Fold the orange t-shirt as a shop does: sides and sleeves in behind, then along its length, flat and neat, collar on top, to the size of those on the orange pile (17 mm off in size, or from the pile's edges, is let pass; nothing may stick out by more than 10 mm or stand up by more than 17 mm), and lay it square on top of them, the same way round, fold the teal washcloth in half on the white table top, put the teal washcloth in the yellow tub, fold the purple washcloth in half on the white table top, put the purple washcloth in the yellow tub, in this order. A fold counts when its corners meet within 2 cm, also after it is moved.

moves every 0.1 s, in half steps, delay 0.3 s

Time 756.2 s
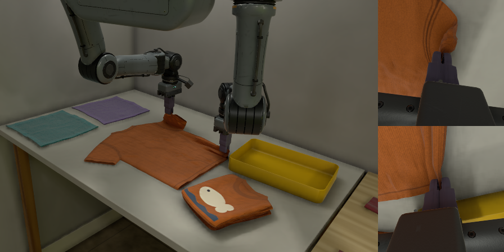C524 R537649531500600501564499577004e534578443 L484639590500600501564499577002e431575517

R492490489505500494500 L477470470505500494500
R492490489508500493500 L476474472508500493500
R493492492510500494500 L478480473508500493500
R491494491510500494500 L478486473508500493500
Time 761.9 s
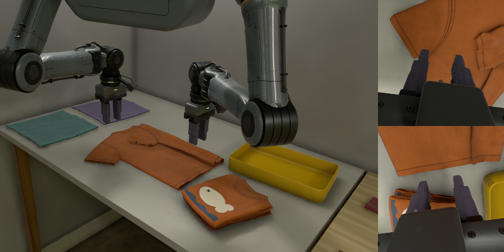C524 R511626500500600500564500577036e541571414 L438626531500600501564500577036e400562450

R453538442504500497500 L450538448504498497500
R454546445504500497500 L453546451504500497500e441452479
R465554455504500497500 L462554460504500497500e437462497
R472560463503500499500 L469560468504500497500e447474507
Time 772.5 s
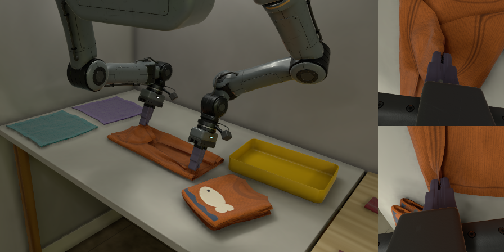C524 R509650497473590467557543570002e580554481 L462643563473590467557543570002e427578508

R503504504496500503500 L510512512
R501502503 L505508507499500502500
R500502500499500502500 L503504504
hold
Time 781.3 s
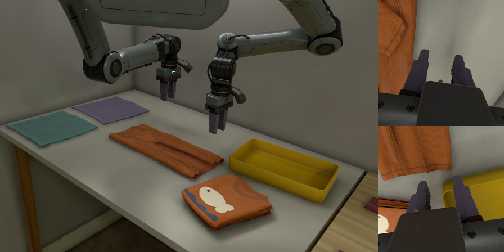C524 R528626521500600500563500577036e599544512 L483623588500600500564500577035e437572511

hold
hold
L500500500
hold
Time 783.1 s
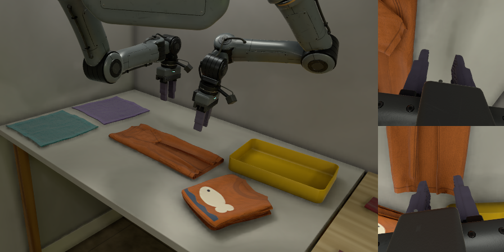C524 R511624525485599508541499591036e594554504 L483623588500600500564500577035e437573511

R446480522520474510500e484526469
R448478523521474508500e481526468
R453476526521476506500e479526467
R459476528522476505500e479524462
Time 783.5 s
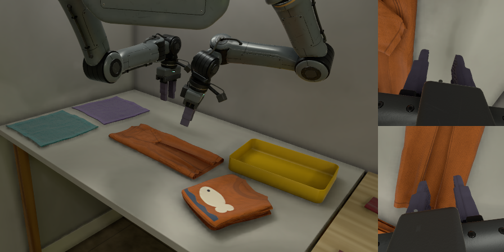C524 R500621528476596515526492596036e591558500 L483623588500600500564500577035e437572511

R467476530522478500500e478524460
R474476529523478498500e476522459
R480476530522480496500e477522457
R489478530520480492500e473522457
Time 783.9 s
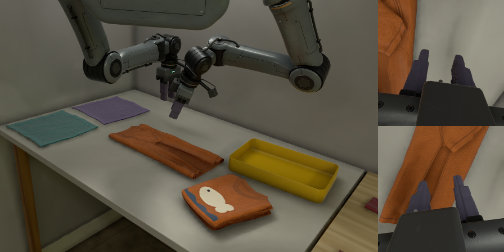C524 R490617534468591524508477597036e586564493 L483623588500600500564500577035e437573511

R498482530519482489500e474518453
R508488529518484487500e476516450
R518492523515484483500e476512450
R526496520512484481500e477510452
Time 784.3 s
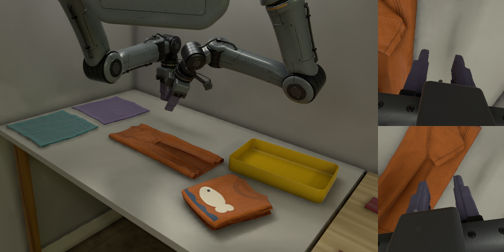C524 R485611542466588534490460591036e578570481 L483623588500600500564500577035e437572511

R532500516507484481500e476506454
R539504511504484479500e476506454
R543508504502484479500e481502454
R547512497500484478500e481500454
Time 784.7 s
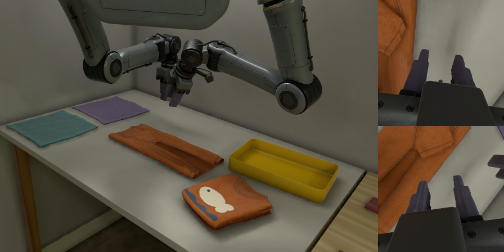C524 R490610546473588539473454585036e571573469 L483623588500600500564500577035e437572511

R550516490495484479500e480500456
R553520484492484480500e479498458
R553520480491484482500e483494458
R554522474489484483500e485494459
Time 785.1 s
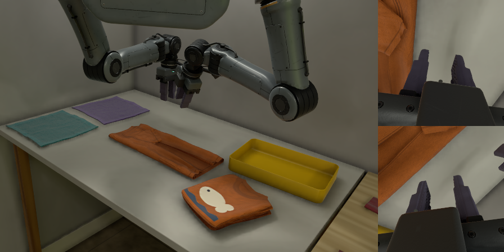C524 R498612547481591537459459581036e567574460 L483623588500600500564500577035e437572511

R551522470488484485500e483492462
R549522466487484486500e484492465
R546520463486484488500e486490466
R545520460485486490500e487490469
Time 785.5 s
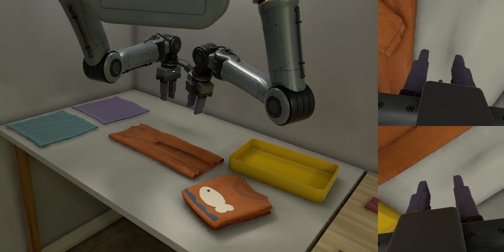C524 R510617542490595528444471578036e561573450 L483623588500600500564500577035e437572511

R540518462485486490500e488490471
R535516462486486493500e490490475
R532514464487488495500e492490476
R527512464488490496500e491492478
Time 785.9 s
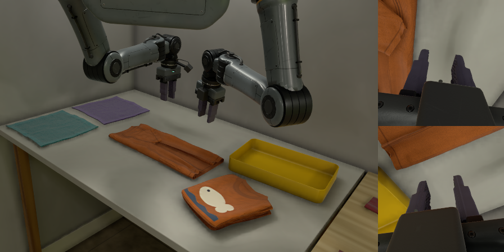C524 R520621534496599517433485573036e557571441 L483623588500600500564500577035e437572511

R522510471490492497500e493492483
R520508474492494498500
R515506479492494498500
R511504483494496499500
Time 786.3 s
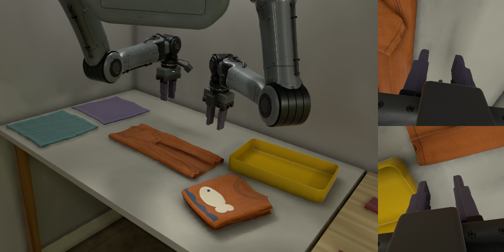C524 R528625525499600505426496567036e553568435 L483623588500600500564500577035e437572511

R507502490496498498500
hold
hold
R500500500
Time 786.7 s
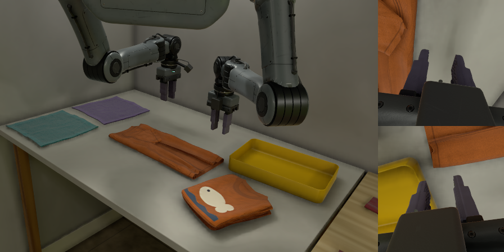C524 R531626521500600500423500564036e552567432 L483623588500600500564500577035e437572511

hold
hold
R500502500 L497500492500502500500
L497500480500506500500
R498504499 L493502461500512500500
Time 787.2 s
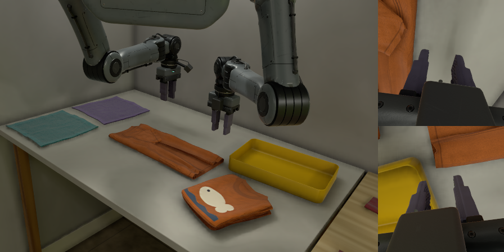C524 R531626520500600500423500564036e552567432 L483623588500600500564500577035e437572511

R499506502501500503500 L490502445501518503500
R499508502 L486502426501526503500
R498510499502500501500 L485502411499532502500
R498510499504498502500 L487506402499534502500
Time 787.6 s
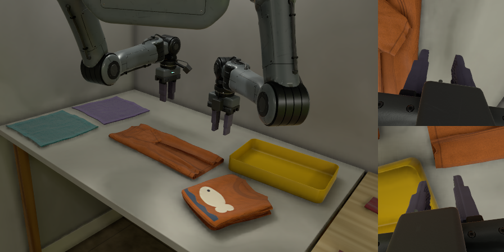C524 R531626520500600500423500564036e552567432 L482623584500600500567500574035e435574507

R498510499 L491508399499536502500
R497510501501500503500 L492508402499536502500
R498510504 L498508407501536503500
R499512502504500502500 L504508412501536503500
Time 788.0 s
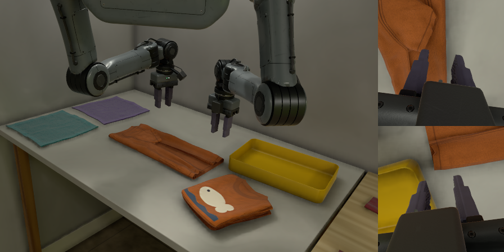C524 R531628521498600501423498563036e550567431 L479624565498600501582501557035e428578492

R499512502504500502500 L509510417499536502500e470498458
R498510499501500503500 L513512421499536502500e476498468
R499510502501500503500 L519512429499536502500
R497510501503500504500 L524510436499536502500
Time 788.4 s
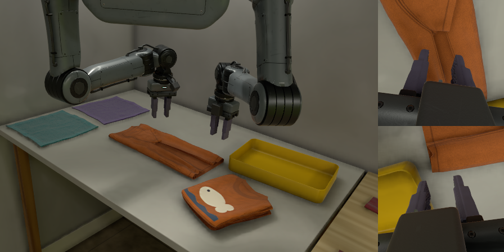C524 R530631521497600503423496563036e547567431 L479626544497600503595502532035e419578479

R497510501 L531512439499536502500
R499512502502500501500 L536514442500536504500
R499512502502500501500 L539514446500536504500
R499510502503500504500 L540516448500536504500
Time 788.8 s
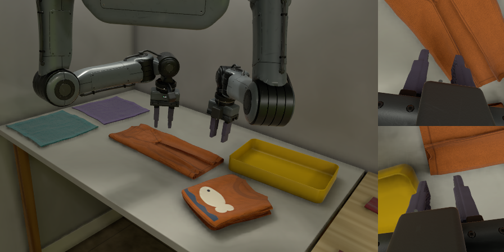C524 R530633521494600504423493563036e543566430 L483628528496600503600504504035e413578474

R497510501 L542520445498536504500
R497512501502500501500 L543520446497536505500
R499512502502500501500 L547520448500534504500
R500510500 L547522452500534504500
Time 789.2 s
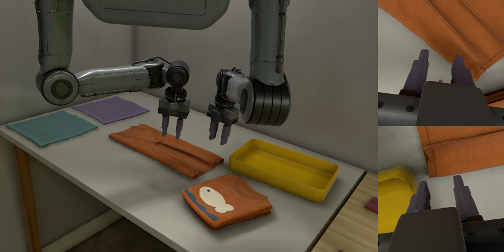C524 R530636521492600506423491563036e539566429 L492632514493600506596508473035e414578480

R497508501501500503500 L541522456498532504500
R499508502503500504500 L539518464499526502500
R500506500 L530514473499520502500
R498504499 L520510483499514502500
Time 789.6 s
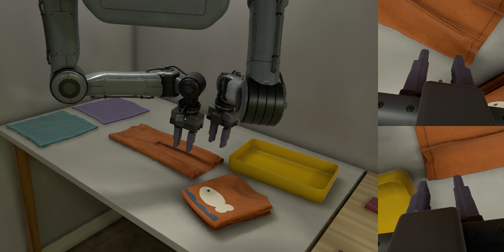C524 R529638521492599506423490563036e538566429 L501636504491599507587511451035e420579484

R500502500 L513504488499508502500
L505502494
hold
hold
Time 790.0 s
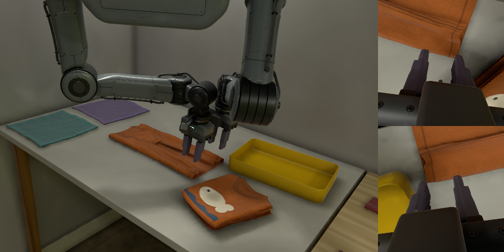C524 R529640522490599508423488563036e535566429 L508640497491599508577513437035e427578487

hold
R505516496 L504514500499500497500
R506530492e495498497 L510528498
R507538490e494498499 L510536498
